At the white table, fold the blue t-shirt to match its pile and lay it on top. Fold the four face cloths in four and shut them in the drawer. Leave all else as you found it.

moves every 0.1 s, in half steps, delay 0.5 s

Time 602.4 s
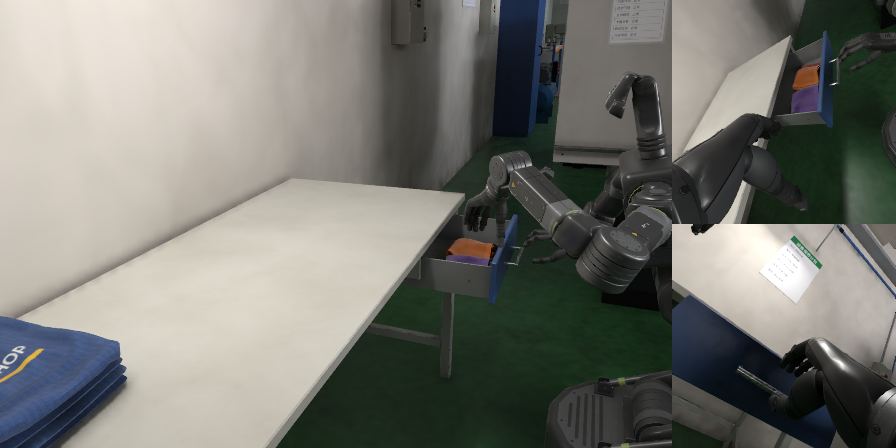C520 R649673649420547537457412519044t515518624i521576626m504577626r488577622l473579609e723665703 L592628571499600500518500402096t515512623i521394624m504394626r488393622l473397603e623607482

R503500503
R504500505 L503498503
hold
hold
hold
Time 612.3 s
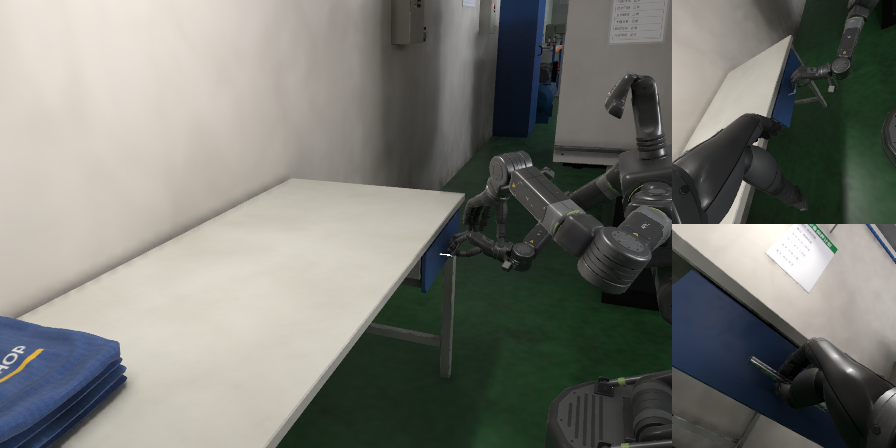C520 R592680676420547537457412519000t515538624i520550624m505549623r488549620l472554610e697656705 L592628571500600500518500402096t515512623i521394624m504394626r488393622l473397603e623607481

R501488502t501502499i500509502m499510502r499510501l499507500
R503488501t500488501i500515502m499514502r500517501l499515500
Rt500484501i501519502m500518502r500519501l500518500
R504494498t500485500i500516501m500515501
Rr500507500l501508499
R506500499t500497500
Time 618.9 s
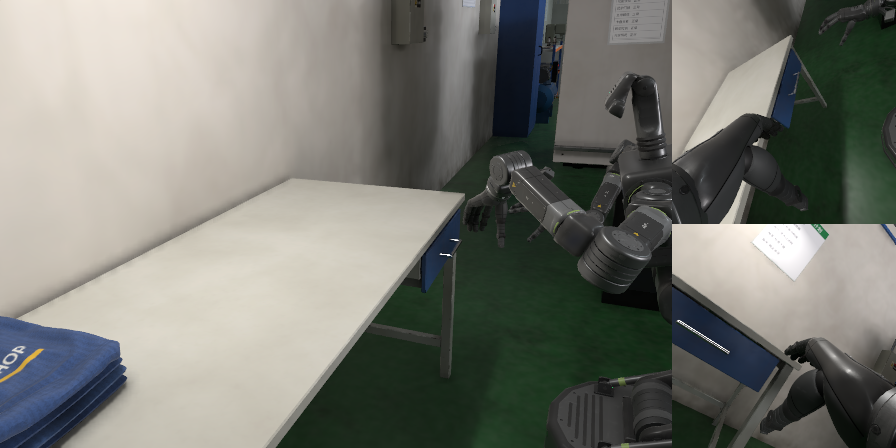C520 R656668699425557534448418524096t515488623i521606624m504606626r487607621l473603603e752616721 L592627571499600500518500402096t515512623i521394624m504394626r488393622l473397603e623607481

hold
hold
hold
hold
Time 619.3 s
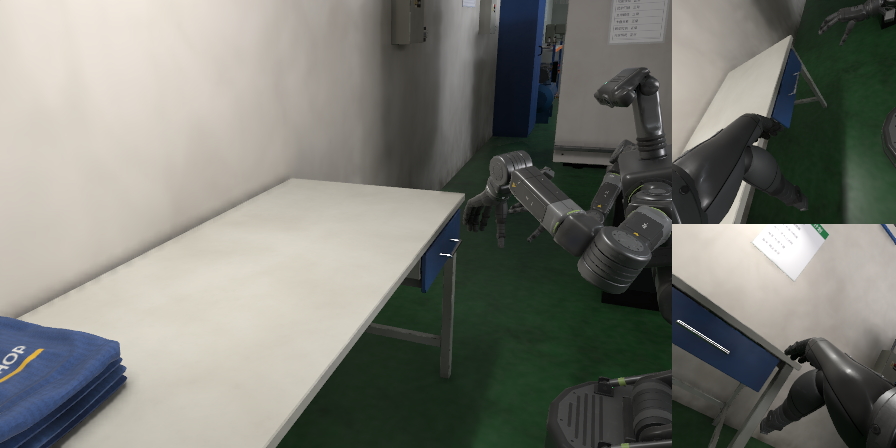C520 R656668699425557534448418524096t515488623i521606624m504606626r487607621l473603603e752616721 L592627571499600500518500402096t515512623i521394624m504394626r488393622l473397603e623607481

hold
hold
hold
hold
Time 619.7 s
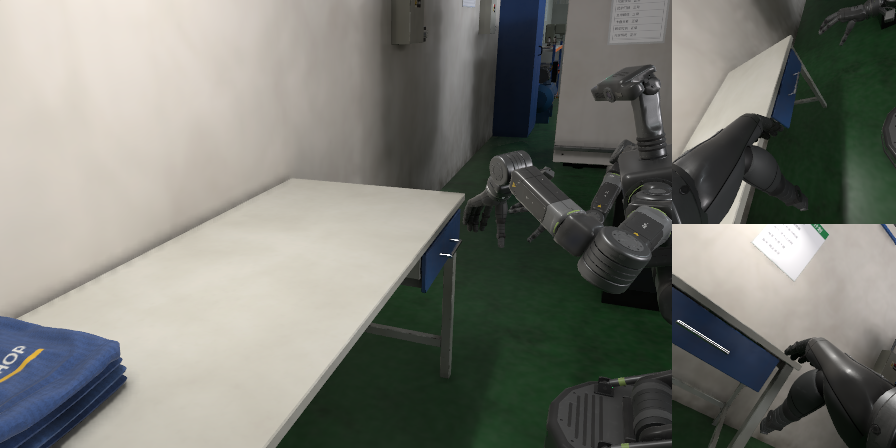C520 R656668699425557534448418524096t515488623i521606624m504606626r487607621l473603603e752616721 L592627571499600500518500402096t515512623i521394624m504394626r488393622l473397603e623607481

hold
hold
hold
hold
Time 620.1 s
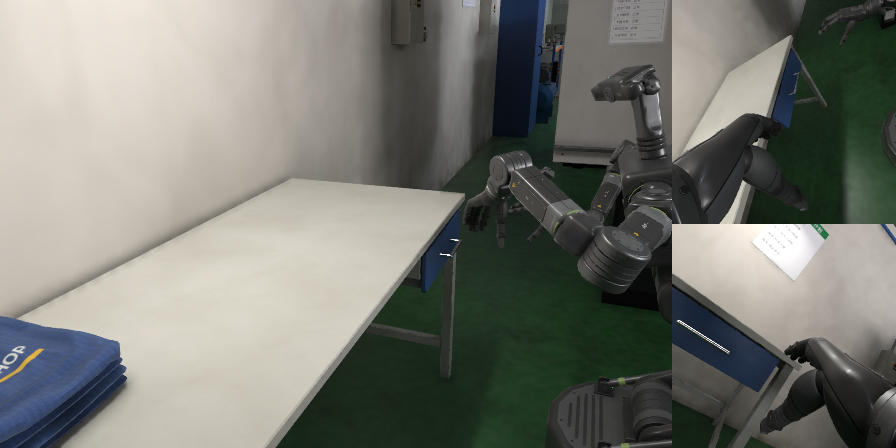C520 R656668699425557534448418524096t515488623i521606624m504606626r487607621l473603603e752616721 L592627571499600500518500402096t515512623i521394624m504394626r488393622l473397603e623607481

hold
hold
hold
hold
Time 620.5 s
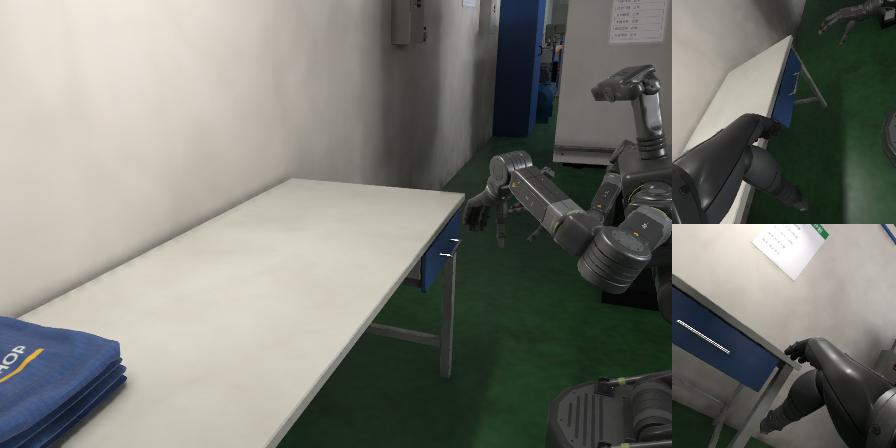C520 R656668699425557534448418524096t515488623i521606624m504606626r487607621l473603603e752616721 L592627571499600500518500402096t515512623i521394624m504394626r488393622l473397603e623607481

done
